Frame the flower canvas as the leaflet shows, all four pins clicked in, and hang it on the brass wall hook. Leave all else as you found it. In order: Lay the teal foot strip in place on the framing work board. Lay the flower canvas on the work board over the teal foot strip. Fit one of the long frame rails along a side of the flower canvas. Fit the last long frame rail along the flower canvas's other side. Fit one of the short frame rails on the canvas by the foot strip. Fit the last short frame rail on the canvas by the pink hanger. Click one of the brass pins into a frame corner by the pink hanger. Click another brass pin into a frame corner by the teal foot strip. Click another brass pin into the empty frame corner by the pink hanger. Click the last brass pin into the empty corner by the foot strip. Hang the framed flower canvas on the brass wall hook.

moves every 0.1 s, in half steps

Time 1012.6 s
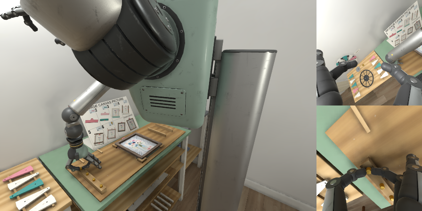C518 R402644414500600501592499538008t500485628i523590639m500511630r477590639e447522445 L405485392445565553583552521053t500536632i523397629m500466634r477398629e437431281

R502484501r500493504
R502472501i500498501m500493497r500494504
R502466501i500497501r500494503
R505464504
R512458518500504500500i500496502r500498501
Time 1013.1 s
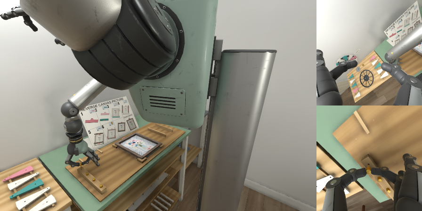C518 R402636415500600501592499538008t500485628i523584642m500511630r477581644e447517448 L405485392445565553583552521053t500536632i523397629m500466634r477398629e437431281

R521462538500510500500i500495502r500497501
R533480563500518500500
R543492583500522500500i500496502
R547496589500524500500
R547498589500524500500
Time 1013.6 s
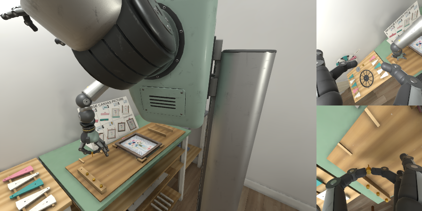C518 R412632435500600502598500520008t500485628i523579645m500511630r477578645e455512467 L405485393445565553583552521053t500536632i523397629m500466634r477398629e437431281

R547498589500524500500e545490565
R546496587500522500500e549486562
R545496588500522500500e552488559
R546498587500524500500e551494552
R544498586500524500500
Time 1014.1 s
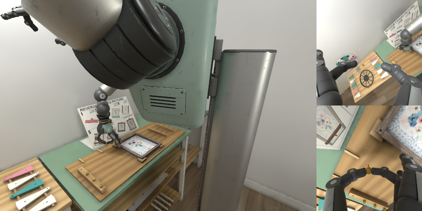C518 R424632459500600501600500498008t500485628i523578645m500511630r477578645e469509484 L405485393445565553583552521053t500536632i523397629m500466634r477398629e437431281

R544502584500520500500
R540508574500516500500e556514537
R535514563500510500500
R526518549500506500500
R516514530
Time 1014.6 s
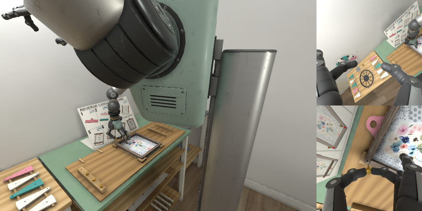C518 R433635477500600501599500487008t500485628i523578645m500511630r477578645e483511494 L406484393445565553583552521053t500536632i523397629m500466634r477398629e437431281

R506506511
hold
hold
hold
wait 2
R501498496
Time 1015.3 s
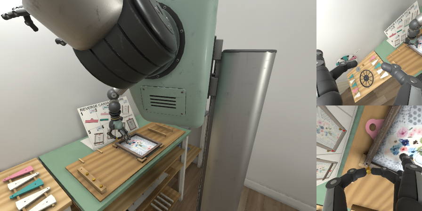C518 R433636478500600501599500487008t500485628i523578645m500511630r477578645e483511494 L405485393445565553583552521053t500536632i523397629m500466634r477398629e437431281

R500498494
hold
Ri500499500m500492496r500499500
hold
hold
R500500500505500498500
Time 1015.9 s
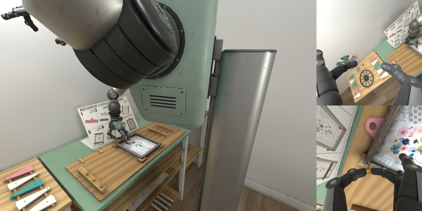C518 R433636477501600501599500487008t500485628i523577645m500510630r477577645e483511494 L405485393445565553583552521053t500536632i523397629m500466634r477398629e437431281

R498502499509500495500
R494504498512500492500
R494506500514500492500
R496506499509500495500
R501504498505500498500
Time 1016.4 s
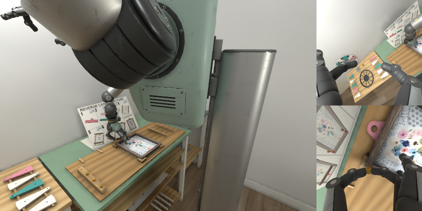C518 R432638477506599510599495487008t500485628i523577645m500510630r477577645e476513489 L405485393445565553583552521053t500536632i523397629m500466634r477398629e436431281

R503504499503500499500
R503506499
R503508499
R503496499
hold
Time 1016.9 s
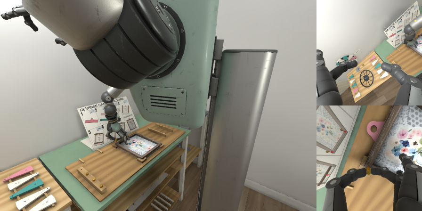C518 R432638477507599511599495487007t500485628i523577645m500510630r477577645e476514488 L405485393445565553583552521053t500536632i523397629m500466634r477398629e437431281

R500498500
hold
hold
hold
R503490499
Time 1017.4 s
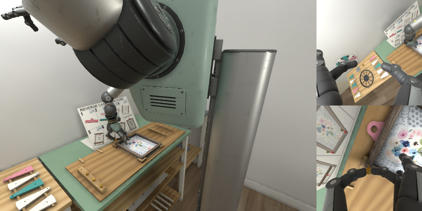C518 R432638477507599511599495487007t500485628i523577645m500511630r477577645e476514488 L405485393445565553583552521053t500536632i523397629m500466634r477398629e437431281

R503484499497500501500
R506488500491500505500
R510494502488500508500
R510498502488500508500
R508498501488500508500
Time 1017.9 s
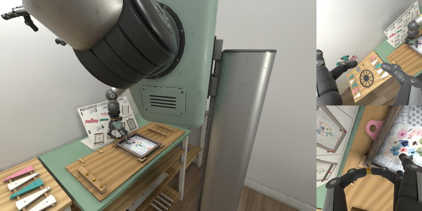C518 R433636478501600503599499487007t500485628i523577645m500511630r477577645e482512493 L405485393445565553583552521053t500536632i523397629m500466634r477398629e437431281

hold
hold
R501498496
hold
hold
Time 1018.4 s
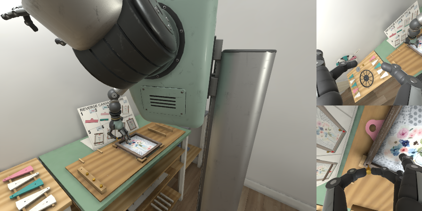C518 R433636478500600501599500487007t500485628i523577645m500511630r477577645e484512494 L405485393445565553583552521053t500536632i523397629m500466634r477398629e436431281

R500500496503500497500
R496502494508500497500
R494504493509500495500
R493504495509500495500
R497504497506500496500
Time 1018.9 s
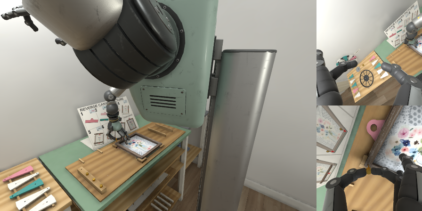C518 R432638477504600507599497487007t500485628i523577645m500511630r477577645e479513491 L405485393445565553583552521053t500536632i523397629m500466634r477398629e437431281

R500506496
R503506499
R503506499502500501500
R503498499
R501496498500500500500t500503500m500492496
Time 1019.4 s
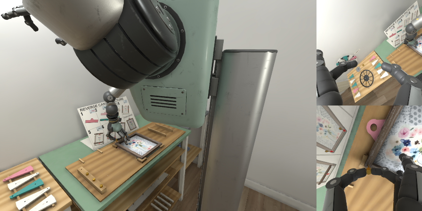C518 R432638477504600508599497487007t500485628i523577645m500510630r477577645e478514490 L406484393445565553583552521053t500536632i523397629m500466634r477398629e437431281

hold
hold
hold
hold
R503492499
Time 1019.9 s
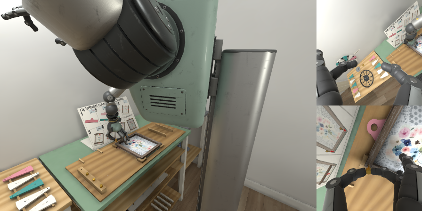C518 R432638477505600507599497487008t500485629i523577645m500510630r477577645e478514490 L405485393445565553583552521053t500536632i523397629m500466634r477398629e437431281

R503486499
R504486501497500503500
R507492503491500505500
R510496502491500505500
R508498501491500505500
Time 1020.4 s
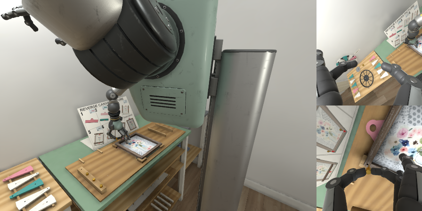C518 R433636478501600502599499487008t500485629i523577645m500510630r477577645e482512493 L405485393445565553583552521053t500536632i523397629m500466634r477398629e437431281

hold
hold
hold
hold
hold
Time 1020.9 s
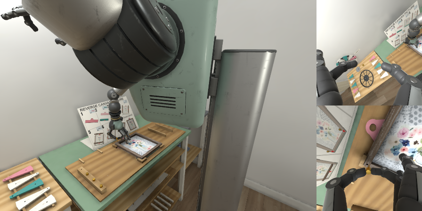C518 R433636478500600501599500487008t500485629i523577645m500510630r477577645e484512494 L405485393445565553583552521053t500536632i523397629m500466634r477398629e437431281

R499500497499500502500
R497502497t500505498
R496504494499500502500
R494504493499500504500
R495504496
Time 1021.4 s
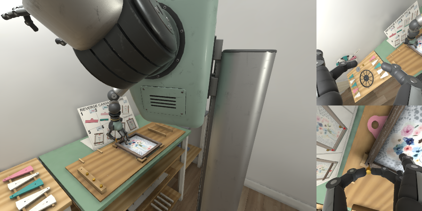C518 R432638477498600500599502487008t500485629i523577645m500510630r477577645e484513494 L405485393445565553583552521053t500536632i523397629m500466634r477398629e437431281

R499504497
R501506498
R503506499
R503508499
R501508498
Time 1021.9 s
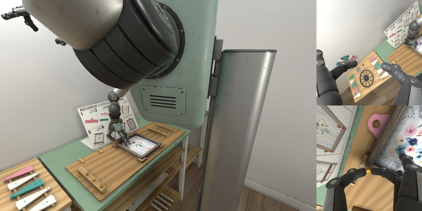C518 R432640477498600500599502487008t500485629i523577645m500510630r477577645e483514493 L405485393445565553583552521053t500536632i523397629m500466634r477398629e437431281

R501508498
R501498498
hold
hold
hold
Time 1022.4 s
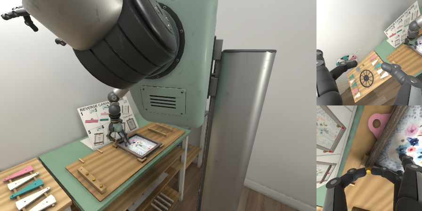C518 R432640477498600500599502487008t500485629i523577645m500510630r477577645e483515493 L405485393445565553583552521053t500536632i523397629m500466634r477398629e437431281

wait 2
R503500499
R503504499t500509496i500504498m500486492r500504499
R501508498t500514491m500479485r500505498
R501510496t500516490i500502499m500476483r500502499
R501512496i500499500r500499500
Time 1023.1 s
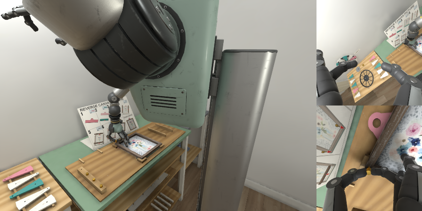C518 R432642477498600500599502487006t500486627i523580644m500510628r477581644e483515492 L406484393445565553583552521053t500536632i523397629m500466634r477398629e436431281

R503512499i500498501r500498501
Rr500498501
hold
R503498499
R503494499t500511494m500481489
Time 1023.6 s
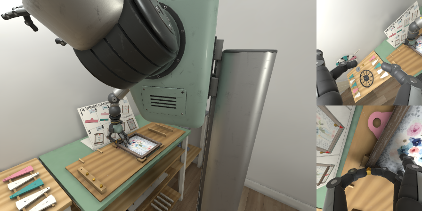C518 R432642477498600500599502487006t500487627i523578645m500510629r477579645e483516492 L405485393445565553583552521053t500536632i523397629m500466634r477398629e436431281

R503494499t500504498m500493497
R501494498t500500499m500499500r500501500
Rt500499499m500500499
hold
Rt500499499m500500499r500499500
Rt500498499m500502499r500499500
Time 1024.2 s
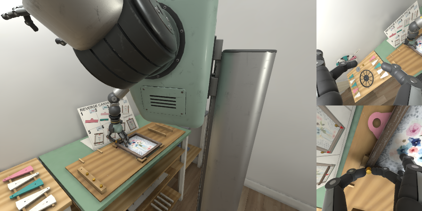C518 R432642477498600500599502487011t500484628i523578645m500512630r477579645e483516492 L405484393445565553583552521053t500536632i523397629m500466634r477398629e437431281

Rt500496500m500503499
Rt500497500
Rt500499500i500502499r500502499
R503496499t500500501i500512494m500502501r500512494
R503488499t500500501i500517491m500502501r500514492
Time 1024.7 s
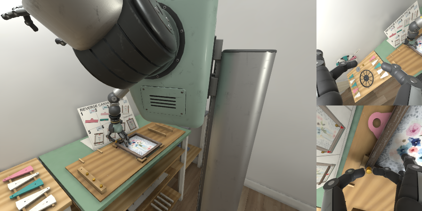C518 R432641477498600500599502487016t500481628i523585642m500515629r477585642e483515492 L405485393445565553583552521053t500536632i523397629m500466634r477398629e437431281

R503480499i500516490m500502501r500514492
R501474498501500498500t500499501i500512491m500502501r500513491
R501476498504500495500i500505496r500510492
R501484498r500506494
hold
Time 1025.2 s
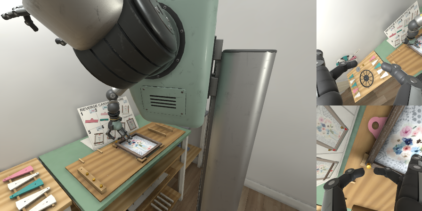C518 R432637477500600501599500487019t500481629i523598633m500517630r477598633e483513493 L405485393445565553583552521053t500536632i523397629m500466634r477398629e437431281

Ri500504496r500504496
Rt500502500i500504496m500499500
Rt500505500m500496500
R503498497t500505500
Rt500504500m500496500
Rt500503500m500496500
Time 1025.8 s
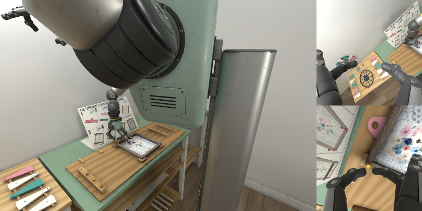C518 R432637477500600501599500487011t500485629i523599633m500513630r477598633e483513493 L405485393445565553583552521053t500536632i523397629m500466634r477398629e437431281

Rt500503500m500496500
Rt500503500m500496501
Rt500504500m500495501
Rt500504500m500495500
Rt500504500m500495500
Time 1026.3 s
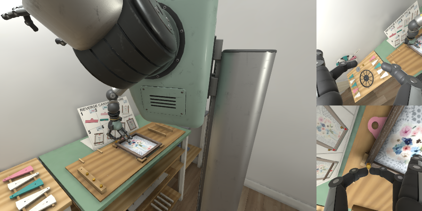C518 R432637477500600501599500487000t500489629i523599633m500507631r477598633e483513493 L405485393445565553583552521053t500536632i523397629m500466634r477398629e437431281

R501500498t500504500
R501508498t500502500m500499500
R501518498t500504497i500503497m500492495r500503497
R501522498t500502498i500498501m500495497r500499501
R503520499
